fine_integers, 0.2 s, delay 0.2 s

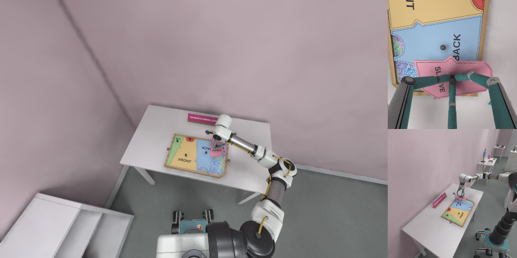R 572 -188 108, 4 0 -100, 75 -66 3, 10, tips 0 -12 198, 11 5 198, -9 5 198. Base. Camera 84 -10 1062, 56 -2 -83, -4 -100 0
57169,-18777,10760,28496,12881,512,972,0,-1154,19803,1100,545,19833,-867,489,19783,0,0,0

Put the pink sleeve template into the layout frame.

47217,-19616,5225,29841,10246,1440,0,0,-45,19465,-324,-476,19150,374,-189,19233,1,4,-3
